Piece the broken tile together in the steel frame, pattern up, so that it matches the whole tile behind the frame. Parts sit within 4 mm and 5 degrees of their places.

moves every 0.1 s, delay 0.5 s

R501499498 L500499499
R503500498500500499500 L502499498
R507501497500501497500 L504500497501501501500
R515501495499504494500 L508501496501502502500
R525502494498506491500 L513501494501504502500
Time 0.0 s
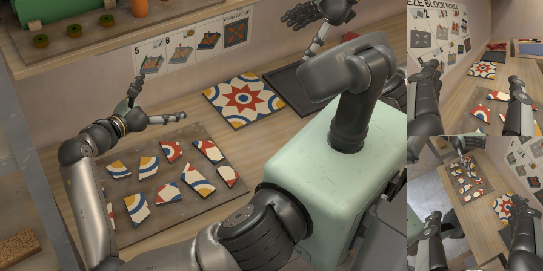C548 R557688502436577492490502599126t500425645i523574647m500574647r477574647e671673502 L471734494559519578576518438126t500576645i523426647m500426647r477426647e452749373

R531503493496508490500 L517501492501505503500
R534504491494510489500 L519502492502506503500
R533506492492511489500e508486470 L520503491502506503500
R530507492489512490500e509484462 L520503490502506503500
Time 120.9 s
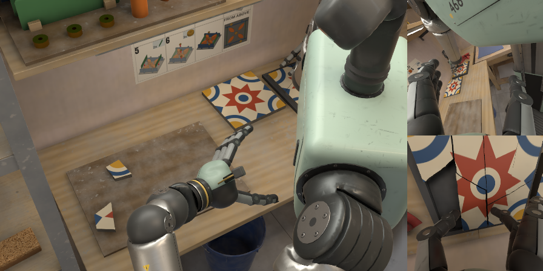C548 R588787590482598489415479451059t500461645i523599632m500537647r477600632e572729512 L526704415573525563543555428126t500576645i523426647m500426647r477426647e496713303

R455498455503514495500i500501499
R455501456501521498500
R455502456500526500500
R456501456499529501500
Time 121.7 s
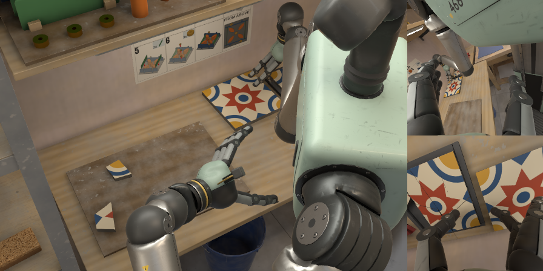C548 R558777561501600501402501481059t500461645i523601630m500537647r477600631e559743476 L526704415574525563543555428126t500576645i523426647m500426647r477426647e496714304

R456500456499531501500
R456501456499531501500
R457501457500530501500
R457501456500531501500
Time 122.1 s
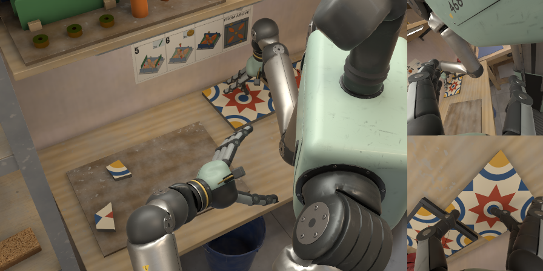C548 R538777542501600501404500528059t500461645i523602630m500537647r477600631e562745460 L526704415574525563543555428126t500576645i523426647m500426647r477426647e496714304

R457501457499531501500
R457501458499531500500
R458501458500531500500
R457500457500531501500
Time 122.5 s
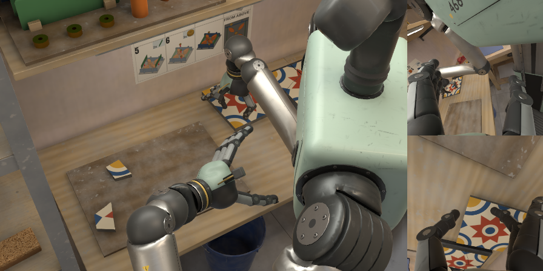C548 R519776523500600501427500568059t500461645i523602630m500537647r477600631e570745454 L526704415573525563543555428126t500576645i523426647m500426647r477426647e496714304

R457500458500531501500
R457500458500531500500
R458501459500531500500
R457501459500531501500
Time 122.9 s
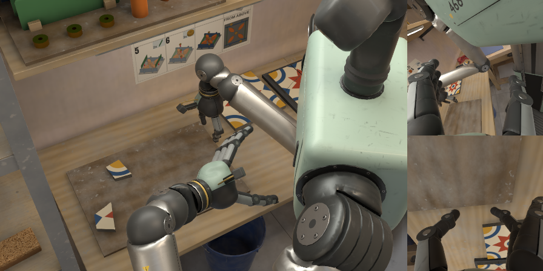C548 R499776504501600501466500594059t500461645i523602630m500537647r477600631e572745459 L526704415573525563543555428126t500576645i523426647m500426647r477426647e496714304

R457500458500531501500
R458500459500531501500
R457500459500531501500
R456500459500531501500
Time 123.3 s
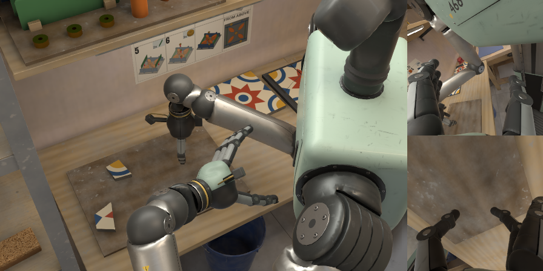C548 R479776486501600501512499599059t500461645i523602630m500537647r477600631e564745466 L526704415573525563543555428126t500576645i523426647m500426647r477426647e496714304

R456500459500531501500
R457501459500530501500
R458502460500528501500
R464503466500524501500
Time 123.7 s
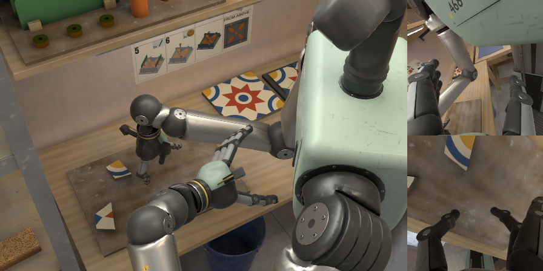C548 R459777467501600500556499583059t500461645i523602630m500537647r477600631e547742469 L526704415573525563543555428126t500576645i523426647m500426647r477426647e496714304

R471504474501520501500
R482503483501515501500
R491501491500510501500
R497500497499505501500
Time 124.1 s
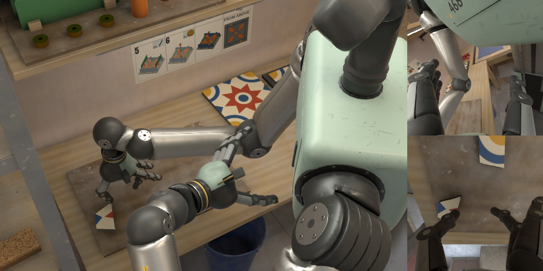C548 R440777448501600500587499550059t500461645i523602630m500537647r477600631e527735462 L526704414573525563543555428126t500576645i523426647m500426647r477426647e496714304

hold
hold
hold
hold
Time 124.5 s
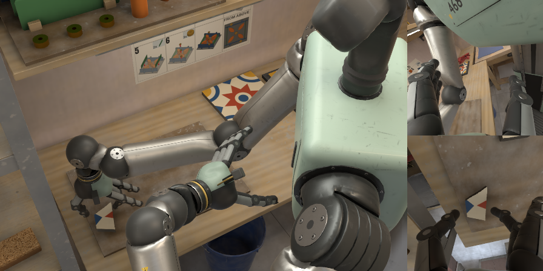C548 R430779439501600501596499528059t500461645i523602630m500537647r477600631e517729455 L526704414573525563543555428126t500576645i523426647m500426647r477426647e496714304

hold
hold
R502499502
hold
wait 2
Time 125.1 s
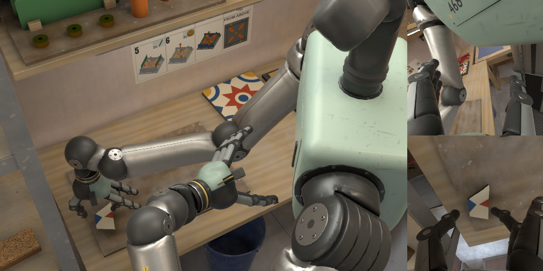C548 R430779439500600500596500527059t500461645i523602630m500537647r477600631e517729455 L526704414573525563543555428126t500576645i523426647m500426647r477426647e496714304

R507504500
R511508499
R509511499
R504511500
R501511501
R501510501
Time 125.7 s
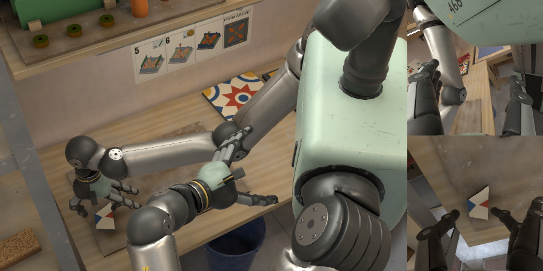C548 R430779439500600500596500527059t500461645i523602630m500537647r477600631e518730455 L526704414573525563543555428126t500576645i523426647m500426647r477426647e496714304

R501507501
R501504501
hold
hold
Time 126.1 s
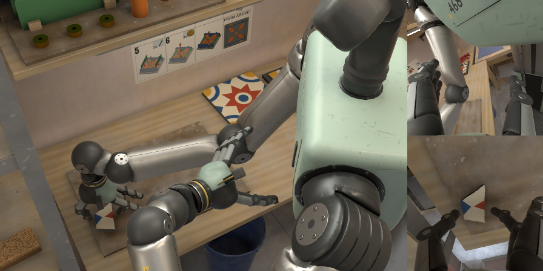C548 R433784439500600500596500527059t500461645i523602630m500537647r477600631e521731455 L526704414573525563543555428126t500576645i523426647m500426647r477426647e496714304

hold
Rt500503500i500501499m500496499r500502498
Rt500505500m500495499
Rm500495500
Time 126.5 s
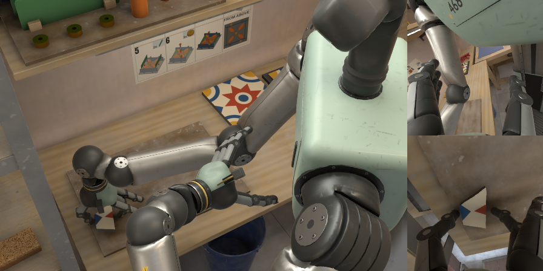C548 R433788439500600500596500527059t500461645i523602630m500537647r477600631e521731454 L526704414573525563543555428126t500576645i523426647m500426647r477426647e496714304

Rt500505500m500495500r500503497
Rt500500501m500496500
Rt500499500m500495500
Rm500495500
Rm500499500
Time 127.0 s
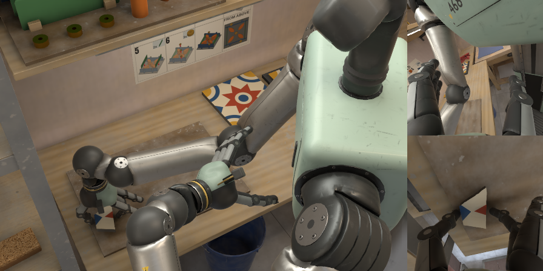C548 R433787439500600500596500527053t500463645i523601631m500534646r477599632e521731454 L526704414573525563543555428126t500576645i523426647m500426647r477426647e496714304

Rt500504499i500501499m500496499r500503497
Rt500508499i500499501m500492498r500501499
Rt500511498i500495504m500488497r500497502
Ri500493506m500488497r500495504
R502496500i500493506m500487497r500495504
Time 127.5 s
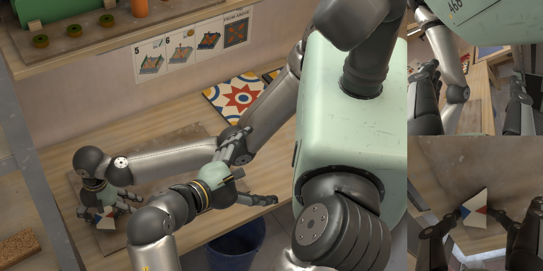C548 R433787439500600500596500527047t500464645i523601631m500528646r477599633e521731454 L526704414573525563543555428126t500576645i523426647m500426647r477426647e496714304

R502491500i500494505r500497502
R501486500i500495504r500498502
R501483500r500498501
R504482503500497500500
R509484507500492500500
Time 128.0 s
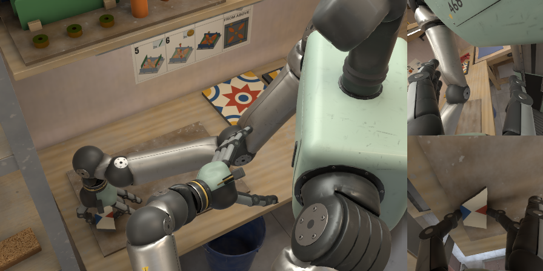C548 R433787439500600500596500527043t500467645i523595636m500528646r477592638e521732454 L526704414573525563543555428126t500576645i523426647m500426647r477426647e496714304

R519487515500486500500
R532490526499480500500
R543493534499475499500e539519519
R547496538499472499500
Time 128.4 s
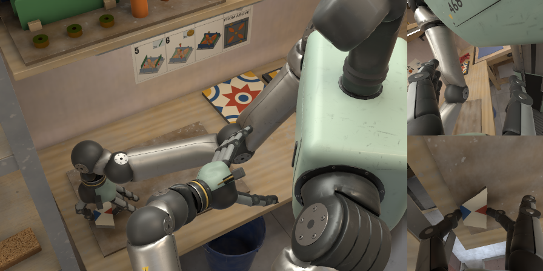C548 R433781438500600500596500527043t500466645i523589640m500528646r477588640e520731455 L526704414573525563543555428126t500576645i523426647m500426647r477426647e496714304

R547498539499471499500
R545499538500470499500
R545499538500470500500
R546499538499470500500
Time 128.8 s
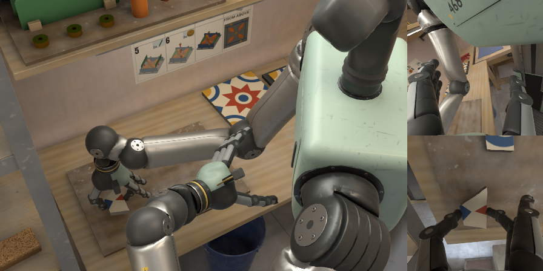C548 R443776447499600500587501550043t500466645i523588641m500528646r477585643e528736463 L526704414573525563543555428126t500576645i523426647m500426647r477426647e496714304

R546499539500469499500
R545498538500470499500
R545498538500470500500
R545499538500470500500
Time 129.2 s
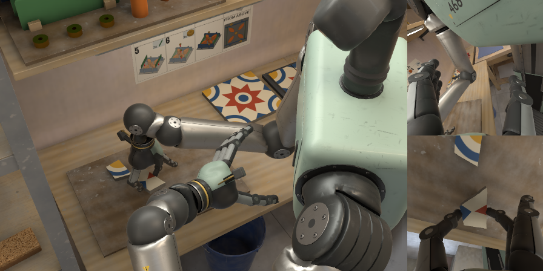C548 R465776467499600500552500586043t500466645i523588641m500528646r477585643e553744469 L526704414573525563543555428126t500576645i523426647m500426647r477426647e496714304

R545499539500469500500e524499479
R545499538500469500500e517498477
R545499538500470500500e511498479
R544498539501470500500e505498482
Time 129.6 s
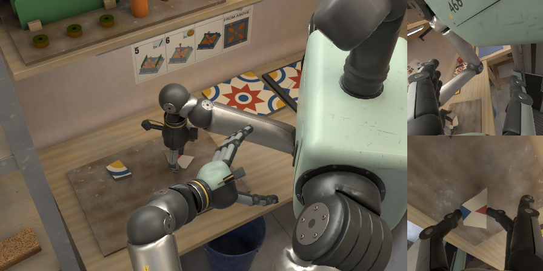C548 R483776482500600500514500599043t500466645i523588641m500528646r477585643e567745467 L526704415573525563543555428126t500576645i523426647m500426647r477426647e496714304

R544498540501470500500e498498485
R545499540501469499500e493499489
R544499540501469500500e488501494
R544499540501470500500e485502501
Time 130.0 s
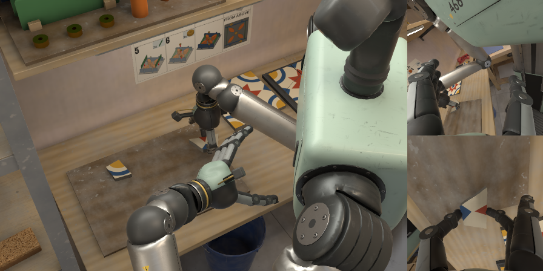C548 R504776500499600500467500595043t500466645i523588641m500528646r477585643e578744457 L526704415573525563543555428126t500576645i523426647m500426647r477426647e496714304

R544499541501470500500e483502507
R545499541501470500500
R545499541500470499500
R544498541500470499500
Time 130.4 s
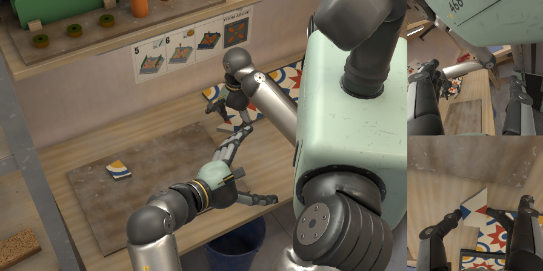C548 R527776519500600500425500566043t500466645i523588641m500528646r477585643e576744448 L526704415573525563543555428126t500576645i523426647m500426647r477426647e496714304

R544498541501470500500
R545499541501469500500
R545499540501471499500
R545498540501473499500
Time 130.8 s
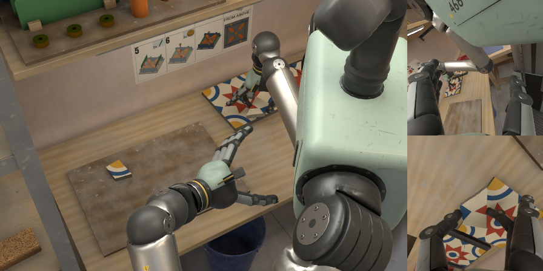C548 R547776536500600500403500525043t500466645i523588641m500528646r477585643e568745453 L526704415573525563543555428126t500576645i523426647m500426647r477426647e496714304

R545498540500478499500
R545498540500484500500
R546501540500490500500
R546505539501495499500
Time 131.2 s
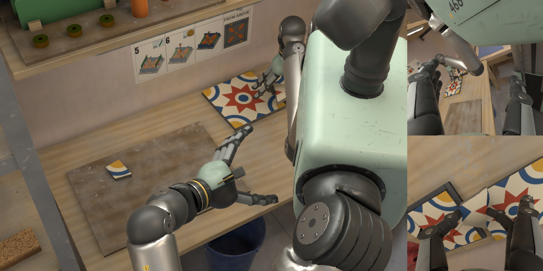C548 R565776551499600500401499485043t500466645i523588641m500528646r477585643e564745464 L526704415573525563543555428126t500576645i523426647m500426647r477426647e496714304

R542510535501498499500
R535514530
R525513521
R515509512
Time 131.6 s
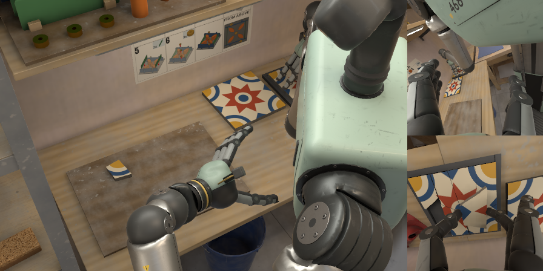C548 R587777571499600499411499455043t500466645i523588641m500528646r477585643e568741488 L526704415573525563543555428126t500576645i523426647m500426647r477426647e496714304

R507504505
R502500501
hold
hold
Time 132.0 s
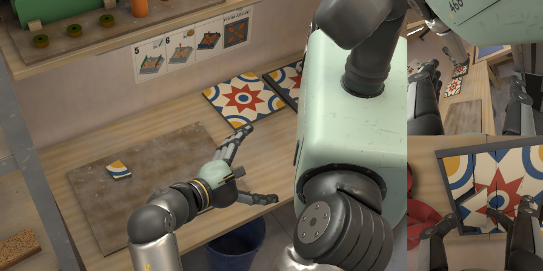C548 R603783584499600500412499453043t500466645i523588641m500528646r477585643e577735500 L527704415573525563543555428126t500576645i523426647m500426647r477426647e496713304

hold
hold
hold
hold
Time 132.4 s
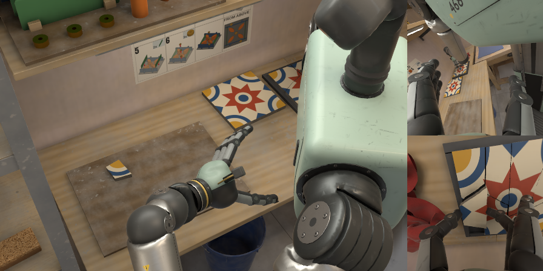C548 R604784586499600500412499453043t500466645i523588641m500528646r477585643e578735502 L526704415573525563543555428126t500576645i523426647m500426647r477426647e496713303

R500499498
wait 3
R502500501499499501500
R503502502498499503500
R502503501
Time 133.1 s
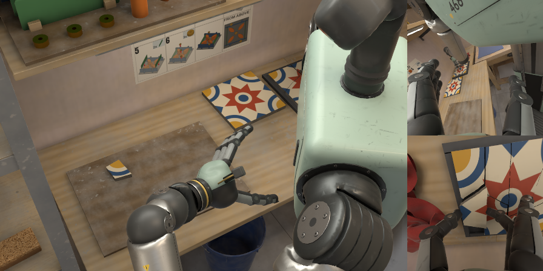C548 R604784586499600500411499454043t500466645i523588641m500528646r477585643e578735501 L526704415573525563543555428126t500576645i523426647m500426647r477426647e496713304

R501504500
R501504499500500500500
R501504498
R500502497
R500501495500500501500
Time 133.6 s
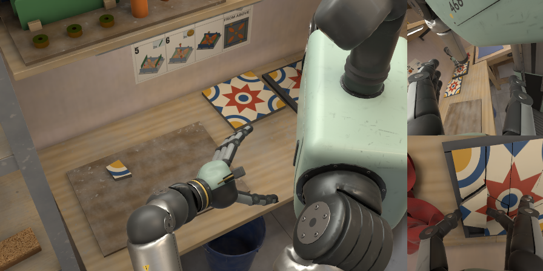C548 R604785586497600499412497453043t500466645i523588641m500528646r477585643e578734503 L526704415573525563543555428126t500576645i523426647m500426647r477426647e496713304

R502500496498500504500
R503501499496500506500
R502500501496499506500
R502500500498499504500
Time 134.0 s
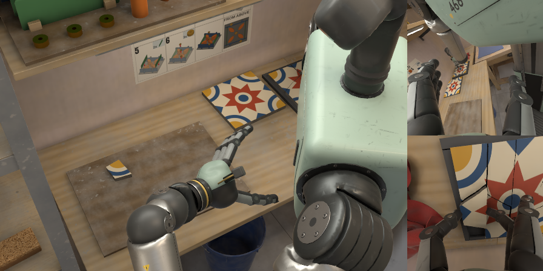C548 R604788586496600498412496453043t500466645i523588641m500528646r477585643e578734503 L526704415573525563543555428126t500576645i523426647m500426647r477426647e496713303

R502499499499500502500
hold
hold
hold
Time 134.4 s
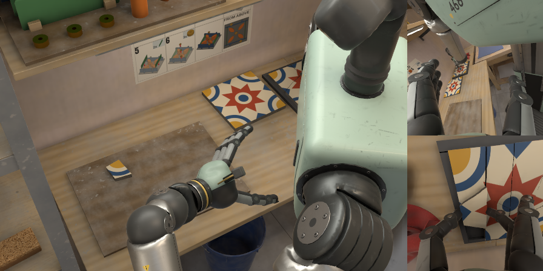C548 R604788586491600495412490453043t500466645i523588641m500528646r477585643e578732505 L526704415573525563543555428126t500576645i523426647m500426647r477426647e496713304

hold
hold
hold
hold
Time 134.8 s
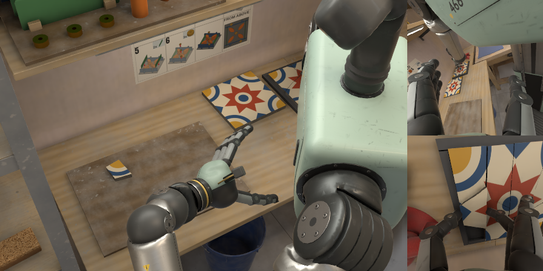C548 R604789586487599493413485453043t500466645i523588641m500528646r477585643e578731508 L526704415573525563543555428126t500576645i523426647m500426647r477426647e496713303

hold
Rt500505500i500501500m500493499r500502499
R502498499t500501500m500499500r500501500
Rt500499500m500501500
R501497499
Rt500499500i500498501m500500499r500499500
R500497498t500498500i500501499m500503500r500503498
Ri500509494m500505500r500511493
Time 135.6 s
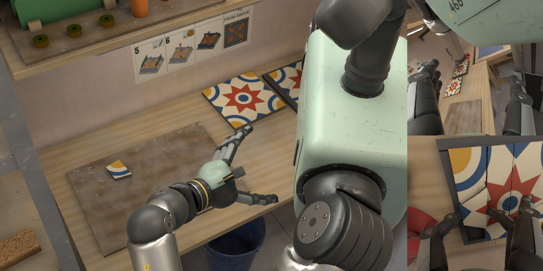C548 R605789586488599493413485453045t500466645i523588641m500528647r477585643e579731508 L526704415573525563543555428126t500576645i523426647m500426647r477426647e496713304

Ri500512491r500513491
Rt500499500i500511492r500510492
Ri500505496r500508493
R501498499t500499500m500502500r500506495
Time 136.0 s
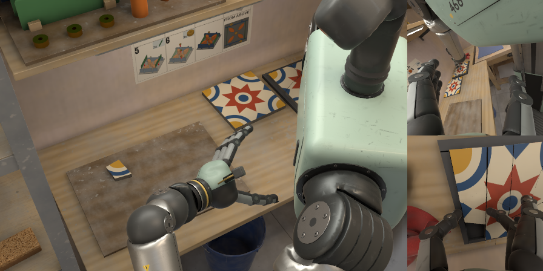C548 R605788586488599493413486453047t500465645i523587641m500530646r477585642e578731508 L526704415573525563543555428126t500576645i523426647m500426647r477426647e496713304

R501493499i500504496r500505496
R500487499i500503497
R495483496502500498500i500503497
R487482491503500495500
